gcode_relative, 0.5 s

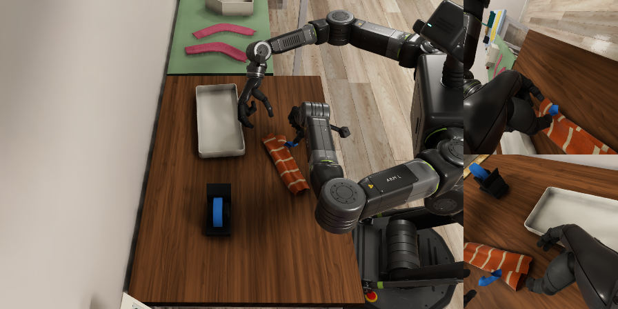R 566 -47 64, -59 46 -66, 78 52 -34, 60, tips 15 10 124, 24 84 125, 6 84 125, -10 40 66, -21 39 60. L 438 20 79, 32 -2 -95, 9 100 1, 16, tips 15 -25 124, 16 -69 125, 6 -43 75, -10 -40 66, -22 -39 60. Base. Camera 421 1033 1078, 15 -66 -74, -98 -21 -1

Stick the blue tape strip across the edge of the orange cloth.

T1 G91 G1 X0.0 Y0.0 Z0.0 A0.0 B0.0 C0.0 S60.0
T2 G91 G1 X0.7 Y-2.6 Z-4.0 A-0.6 B-0.9 C-4.0 S15.7
